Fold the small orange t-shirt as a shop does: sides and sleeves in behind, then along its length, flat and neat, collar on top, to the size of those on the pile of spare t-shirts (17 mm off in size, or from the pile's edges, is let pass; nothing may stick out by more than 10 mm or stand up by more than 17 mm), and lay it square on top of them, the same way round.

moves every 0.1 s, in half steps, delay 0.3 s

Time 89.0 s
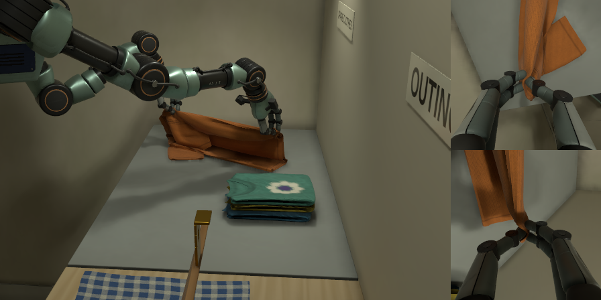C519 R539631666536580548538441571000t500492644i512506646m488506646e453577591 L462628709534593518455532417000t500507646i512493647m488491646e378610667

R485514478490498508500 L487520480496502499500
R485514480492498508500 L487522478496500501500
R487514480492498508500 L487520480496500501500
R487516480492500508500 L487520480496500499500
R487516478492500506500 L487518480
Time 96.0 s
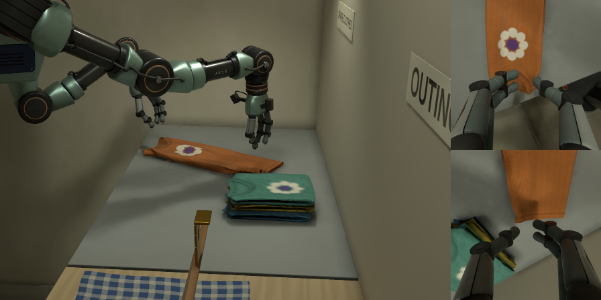C519 R527633642507599513550485585021t500481645i512519646m488519646e456575589 L449633689536593492449512415022t500520645i512480647m488481647e364614663

R498502500495500497500t500499501i500501501m500501501 L498502493503498511500t500496499i500503499m500503499
R496502499495500497500t500503500i500497500m500496500 L497502495502498509500t500490496i500508497m500508497
R496502499495498497500t500490504i500505503m500505503 L497502495502498507500t500499500i500501500m500501500
R496502499 L497502495502498507500t500505502i500498502m500497502
R497500497497500497500t500494502 L497502495502498507500
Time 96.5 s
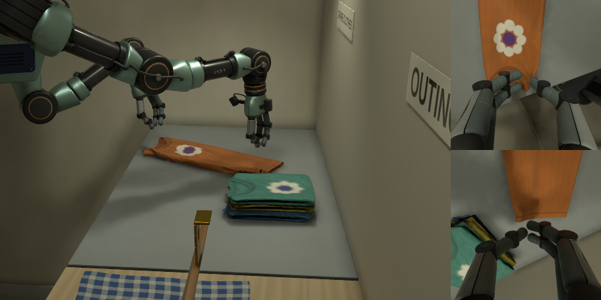C519 R527634642510599508550488586002t500492642i512511644m488511644e456574591 L449634688527596496450510414010t500513644i512486646m488487646e369614658

R499498498 Lm500497501
hold
Li500499500
R497498497
hold
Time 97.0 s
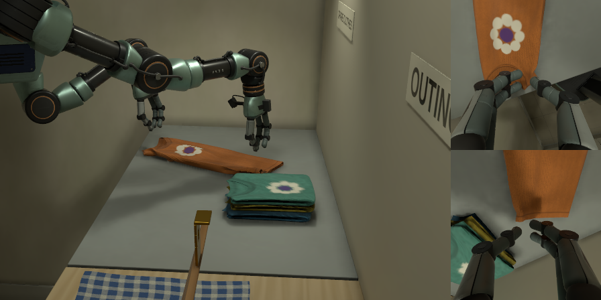C519 R527635642512599506549489587012t500485645i512514646m488514646e455573592 L448635687522597498451509413013t500516645i512486647m488486647e372613655

R497508497e504502501 L499508498e501508502
R497524497e504518501 L499524498e501526502
R497540497e504532501 L498542500e500540502
R499548498e506534500 L500550500e498544501
R498546500e506534501 L498548500e500544502
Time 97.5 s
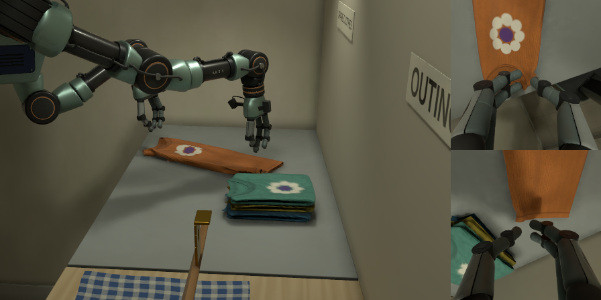C519 R527636642512599506549489587013t500484645i512514646m488514646e455573592 L448636687523597498451509413013t500516645i512485647m488486646e371613655

R498544500e504536501 L498544500e500544502
R497538497e504536501 L498536500e501542502
R497530497e502536500 L499530498e506540501
R497516497e502528500 L499516498e508530502
Re504512501
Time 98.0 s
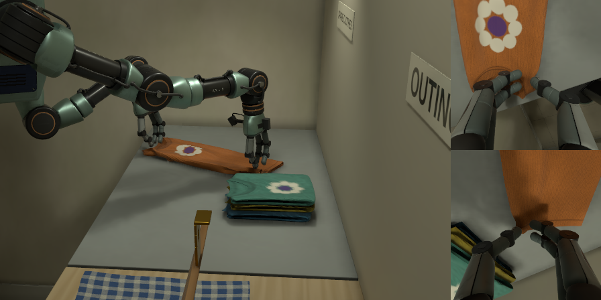C519 R527649643512599505549490587013t500484645i512514646m488514646e456584592 L448649688522597497451509413013t500516645i512485647m488486646e371624655

hold
hold
hold
hold
L498500500
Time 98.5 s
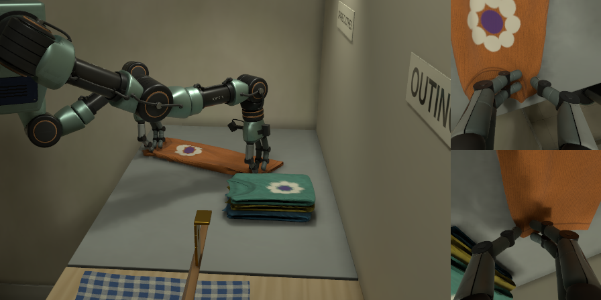C519 R527652642512599506549489587013t500484645i512514646m488514646e455591592 L448652687523597498451509413013t500516645i512485647m488486646e372630655

R499500498 L500502500
R499504498 L500504500
R499504498 L500504498
R498504500 L499504498
R498502500 L499504498
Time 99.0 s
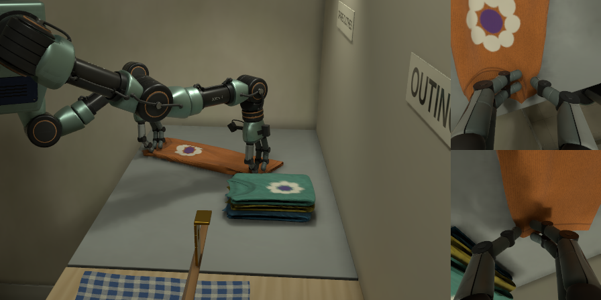C519 R527653642512599505549490587013t500484645i512514646m488514646e455590592 L448653687522597497451509413013t500516645i512485647m488486646e371630655

R498502500 L500504500
R497504497
R499504498 L500502498
R499504498 L500504498
R499502498
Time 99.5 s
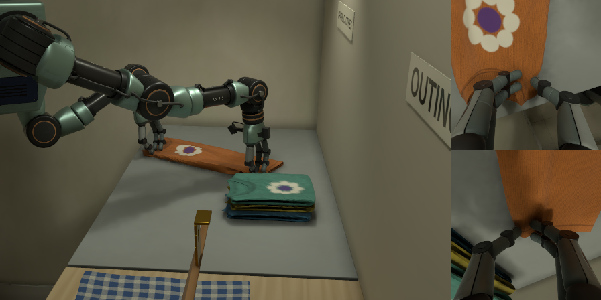C519 R527654643512599505549490587013t500484645i512514646m488514646e456589592 L448655687522597497451509413013t500516645i512485647m488486646e371630655

R497504497 L498504500
R496504499 L499504498
R498504500 L500504498
hold
R497504497i500501501 L500504500
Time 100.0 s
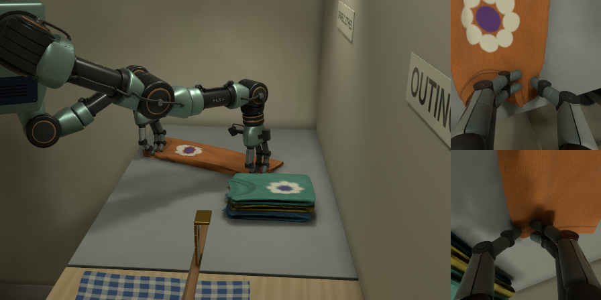C519 R527656643512599506549489587013t500484645i512514646m488514646e456589592 L449656687522597498451509413013t500516645i512485647m488486646e371631655

hold
Rt500499501
Lt500501501
hold
Rt500497501i500504500m500502500 Lt500503501i500498500m500497501
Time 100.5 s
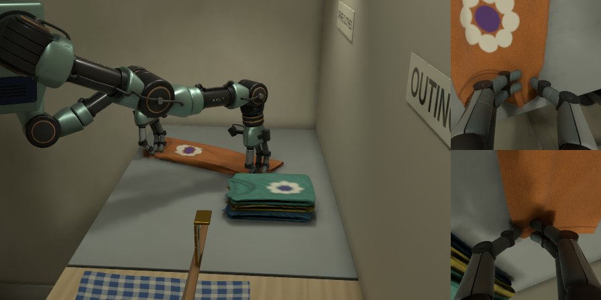C519 R527656643512599506549489587012t500485645i512514646m488514646e457588592 L449656687523597497451509413013t500515645i512485647m488486646e371631655

Rt500489501i500511500m500508500 L500502498t500511501i500492500m500490501
R497504497t500487501i500512500 L499502498t500512501m500489501
R495502495t500487501i500512501 L497502495t500513501m500489500
R494504492t500489501 L495502495t500510501m500492500
R492504492t500491501i500502500 L496502493
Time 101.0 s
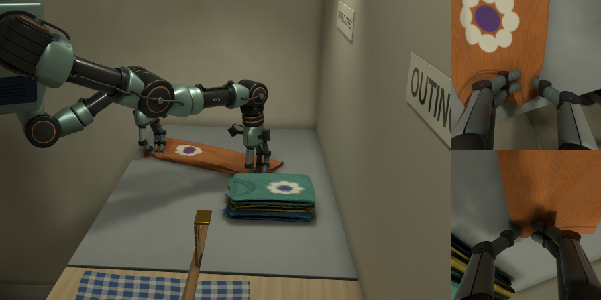C519 R527656643512599506549489587015t500484645i512516646m488516646e457588592 L449656687523597497451509413016t500516645i512484647m488484647e371631655

R492504490t500498500i500499499m500499500 L496504493m500498500
Rt500506499i500494499m500496499 L496504493t500498499i500503499m500503499
R496506493t500512497i500491498m500492498 Lt500492498i500507498m500508498
Rt500517495i500487497m500489497 L497502495t500487497i500510497m500511498
R497502497t500512497i500491498 Lt500488497i500509497m500510498
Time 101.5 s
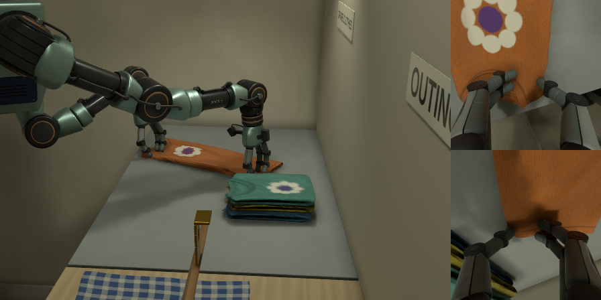C519 R526656642512599506549489587032t500474645i512526646m488522646e455591592 L448656686523597497451509413034t500526645i512478647m488473647e371631654

Rt500504499i500495499m500496499 L498500500i500506499
Rt500499502i500499501m500500501 Lt500498500i500502500m500503500
Rt500497502i500500501 Lt500502502i500500502m500500501
Rt500496503i500501502m500502502 Lt500504502i500498501m500499501
Ri500501501 Lt500504502i500498501m500499501
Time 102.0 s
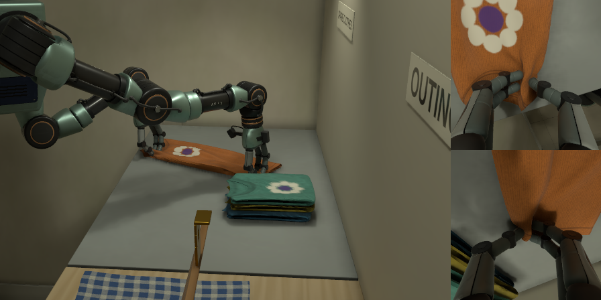C519 R526657641512599506549489587008t500489641i512516644m488512644e455592591 L448657686522597497451509413010t500513642i512488644m488484644e370631653

R497498497
R497494497 L498494500i500499501m500499501
R499488498t500498501 L498488500
R498482500t500498501 L500482498t500502502i500499501
R498478500 L499478498500500498500t500502501
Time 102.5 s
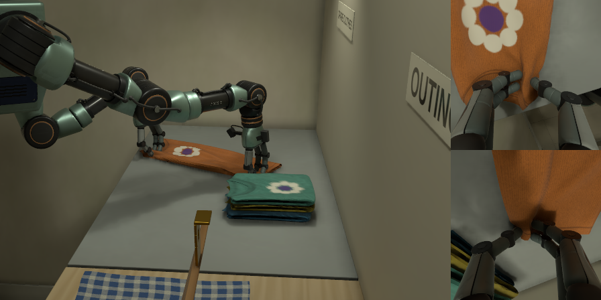C519 R526656641512599506549489587013t500486644i512517646m488514646e455592591 L448656686522597498451509413014t500516644i512486645m488483646e370631653

R497476497502500500500i500501500 L497476497500502494500t500502501i500496500
R497474497504500501500 L496476499499502489500t500506500i500492500m500496500
R497476497506500501500t500496501i500502501m500505501 L498478500501502488500
R499484498t500492501i500505501m500508501 L498486500500502492500m500496500
Ri500505500
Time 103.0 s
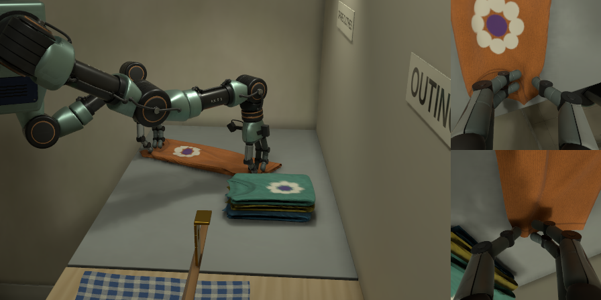C519 R526652641511599506549489587015t500484645i512517646m488514646e454593591 L448651686525597497451510414019t500519645i512484646m488482646e371631653

Rm500505500
Rt500500499i500500499m500501500 Lt500501500i500499500m500498500
R497494497502504500500t500493500i500507500m500507500 L503494503500504500500t500509500i500491500m500490500
R493486496504508501500t500490500i500510501m500510500 L514490510500508500500
R491482494503512503500i500510500 L523486516500512500500t500508500i500492500
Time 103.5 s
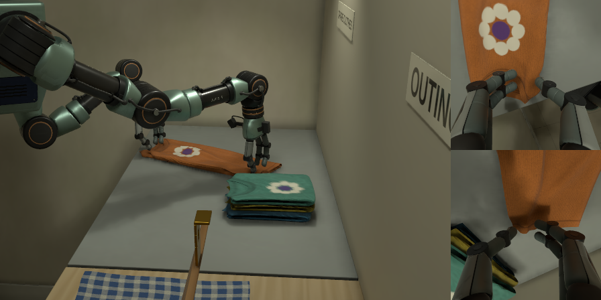C519 R526650641511599509549487586028t500477646i512522646m488522647e454594590 L448649686530595497450513414029t500524645i512477646m488478646e369631654

R491480496503514503500i500506500 L525486517498514500500
R491480494505516503500 L529484518498518500500
R487478493507518504500 L530482518498520500500
R488476491507518504500 L533482515498520500500
R486478490507520504500 L536482511498520500500
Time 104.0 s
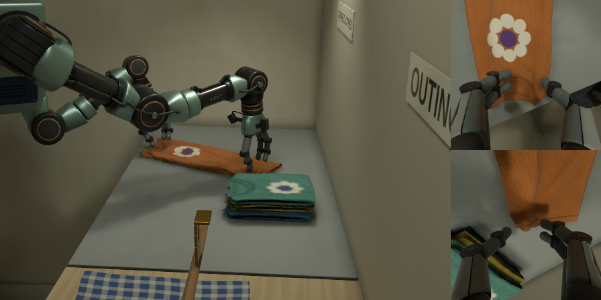C519 R525647640510599510556486582047t500467646i512531647m488531647e453596590 L452647688529595494444512418047t500533645i512469647m488468646e373630660

R486476490507522506500 L539482508498522500500
R486478490507522506500 L540482506498524500500
R484478490507522506500 L540482504499524498500
R482480489507522504500 L542480498499524498500
R483478487507524504500 L541482492498526500500
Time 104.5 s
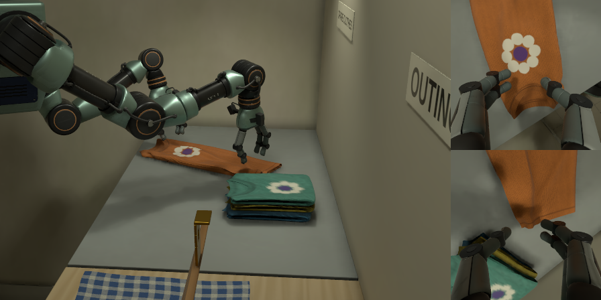C519 R522641639508599515570483570048t500467646i512532647m488532647e451600588 L462643692527595487429510430048t500533645i512468647m488468646e382625669

R481480487509526506500 L542482488498526500500
R481482487509526506500 L544484482498526500500
R479486486509524506500 L543484478498526500500
R477486484509524506500 L542484472498526500500
R477486484509526506500 L543484468498526500500
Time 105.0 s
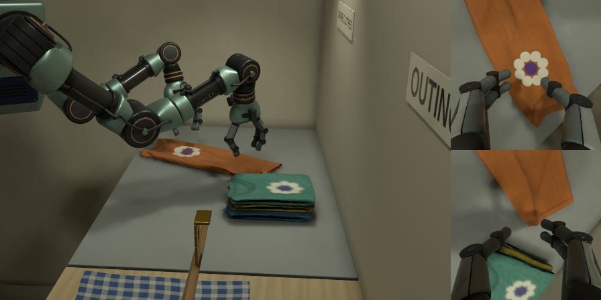C519 R518635636508598521585483550048t500467646i512532647m488532647e448604586 L474639691523595478414509450048t500533645i512468647m488468646e394617672

R477490486507524506500 L542486463498526500500
R477490486507524504500 L541488459499526498500
R477492486507524504500 L541490455499524498500
R477494486509524504500 L537490452498524500500
R475496485509522506500 L538490450498524500500
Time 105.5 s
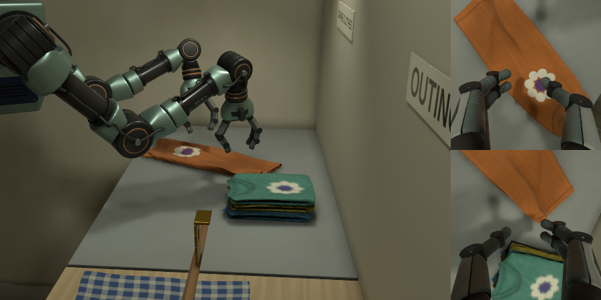C519 R512633632508596526595484528048t500467646i512532647m488532647e445610583 L486635683516594471404508472048t500533645i512468647m488468646e405607671

R475498485507520506500 L536490447498522500500
R477498486507520506500 L532492446498522500500
R478500488507520504500 L530492446498520500500
R480500489505518503500 L527494449499518498500
R480500489505516503500 L526494449499516498500
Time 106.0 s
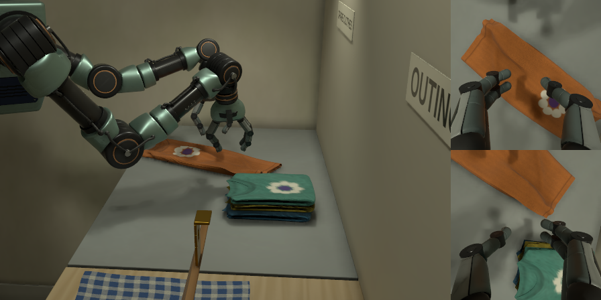C519 R507632629510595531599487507048t500467646i512532647m488532647e439615580 L496634670510594467401508493048t500533645i512468647m488468646e415597667

R480502489505514503500 L523496452498516500500
R484502490503512503500 L520494455498514500500
R489500493501510502500 L512496470498510500500
R492498498 L503496486
L498498500500500498500
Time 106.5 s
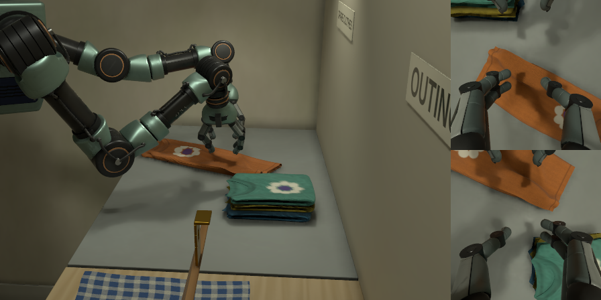C519 R502632626512593534599490491048t500467646i512532647m488532647e434620577 L503633657504593464401508509048t500533645i512468647m488468646e422584663

L496498501
hold
hold
B500503498
B501510494
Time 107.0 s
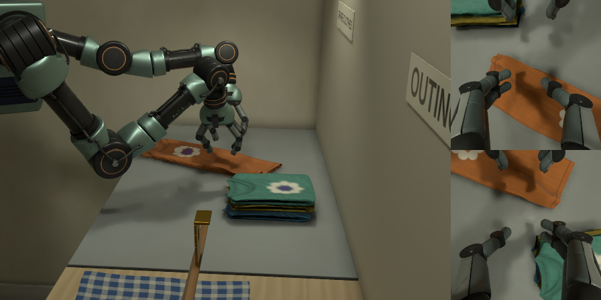C519 R501632625512593534599491488048t500467646i512532647m488532647e433621577 L505633654504593464401509512048t500533645i512468647m488468646e424579662

R498498501 B501519489
B502529483
B503539477
B504548472
B504555468
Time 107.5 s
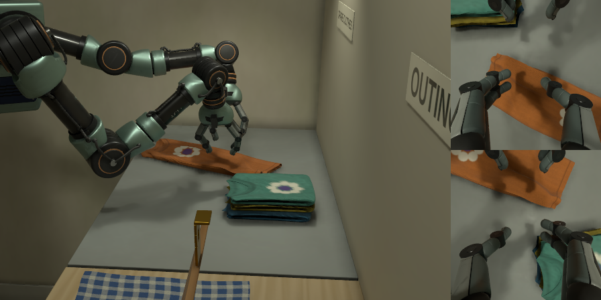C519 R500633626513593534599492486048t500467646i512532647m488532647e431620579 L505633654503593464401508513048t500533645i512468647m488468646e423579665

B505561465
B505565462
B506568460
B506570458
B507572457
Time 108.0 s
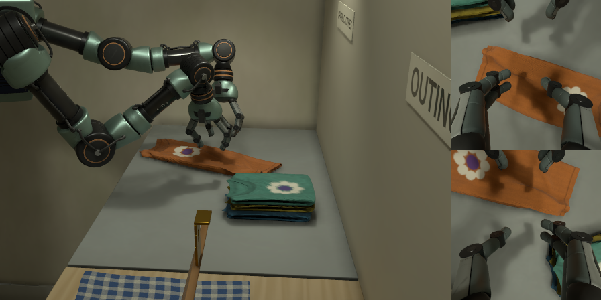C519 R493632637517593532596491475048t500467646i512532647m488532647e420620596 L501633665499593464404509525048t500533645i512468647m488468646e422579682

B506570459
B506567461
B506565462
B505559465
B504553468
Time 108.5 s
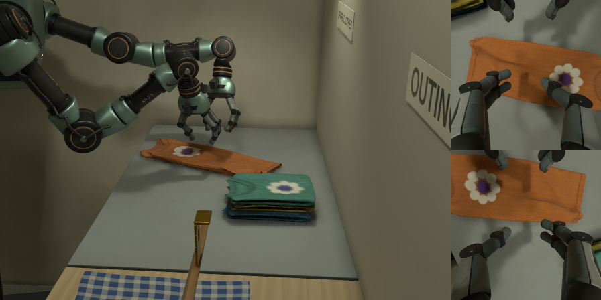C519 R487632650521593530592491462048t500467646i512532647m488532647e408620621 L498633676494593464408509538048t500533645i512468647m488468646e423579706

B503545473
B503536478
B502527484
B501518490
B500508495
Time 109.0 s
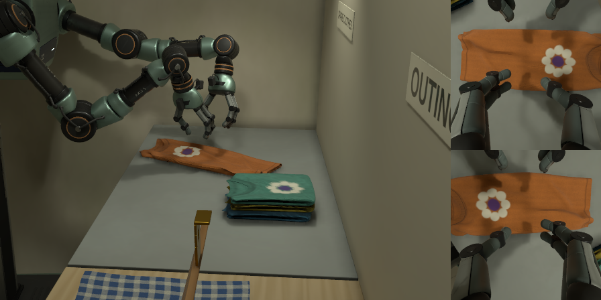C519 R483632663525593526586491450048t500467646i512532647m488532647e401620643 L498633688489593465414509549048t500533645i512468647m488468646e426579725

hold
hold
hold
hold
hold
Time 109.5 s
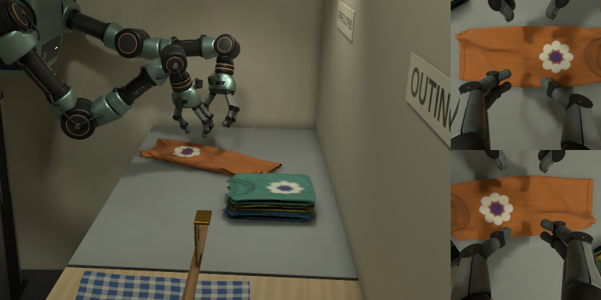C519 R482632665525593526585491448048t500467646i512532647m488532647e400620649 L498633689488593465415509552048t500533645i512468647m488468646e427579731

hold
hold
hold
R498502500 L496502501
R498514501e502514499 L496514501e504510501
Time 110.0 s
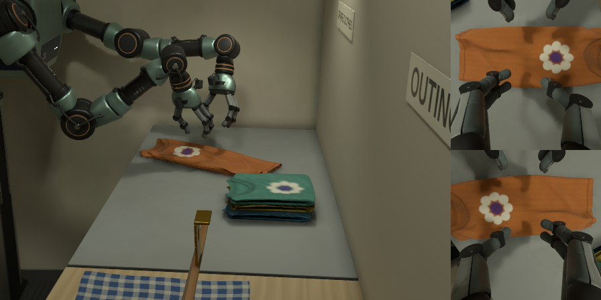C519 R482632665525593526585491448048t500467646i512532647m488532647e400620649 L498633689488593465415509552048t500533645i512468647m488468646e427579730

R498530501e502532499 L496530501e502528500
R498544501e502544499 L496544501e501538502
R500550500e499546498 L498550501e503538503
R498550500e499544498 L498548501e503538503
R498546501e500544498 L495544503e501538502
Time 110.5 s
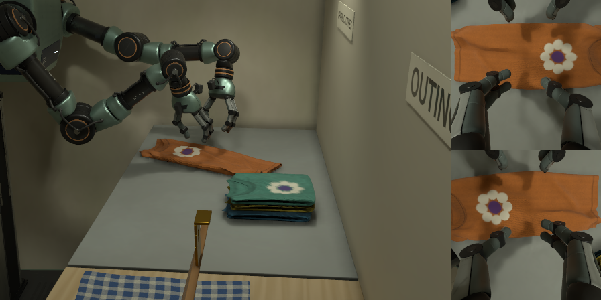C519 R482636665525593526585491448048t500467646i512532647m488532647e400624649 L498636689488593465415509552048t500533645i512468647m488468646e427583730

R498534501e504540499 L494534500e502538500
R498518501e508530500 L496520501e502530500
L496504501
hold
hold
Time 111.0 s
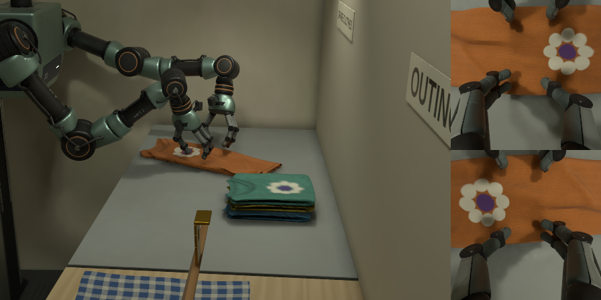C519 R482649665525593526585491448048t500467646i512532647m488532647e399636649 L498649689488593465415509552048t500533645i512468647m488468646e427594731

hold
hold
R500504500 L498502501
R502510500 L498508500
R503514503500498500500 L497514497502498500500
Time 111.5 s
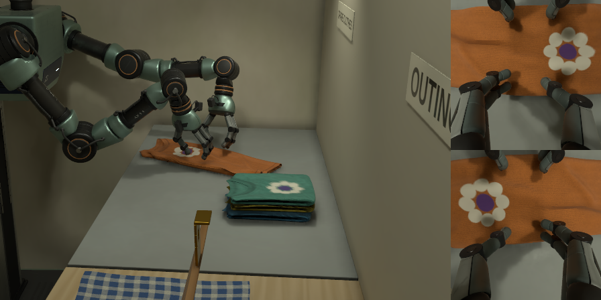C519 R482649665525593526585491448048t500467646i512532647m488532647e400637649 L498650689488593465415509552048t500533645i512468647m488468646e427596730

R505516503 L497516497
R505518503500498500500 L497516497502498499500
R504516501502498500500 L496514499502496499500
R503512503 L494512499
R501506502 L494506499
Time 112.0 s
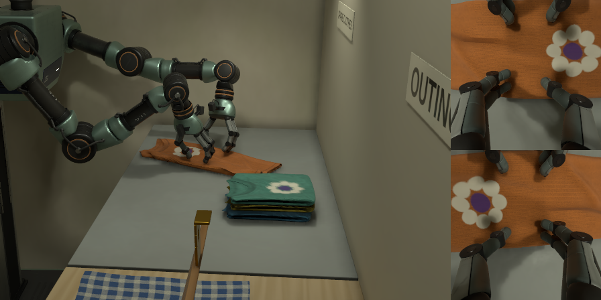C519 R483652665525593526586492449048t500467646i512532647m488532647e400638649 L498653688488593466414508551048t500533645i512468647m488468646e428594730

R500504502 L494504499
R500504502 L496504499
R500504502
R500504502
L496504501
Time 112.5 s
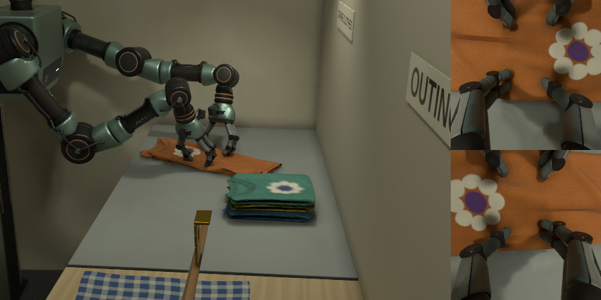C519 R484655666524593527586492450048t500467646i512532647m488532647e400638648 L498656688489594467414508550048t500533645i512468647m488468646e428594730

R500504502
L494504500m500499501
hold
hold
Rt500499500m500501500 Lt500500501
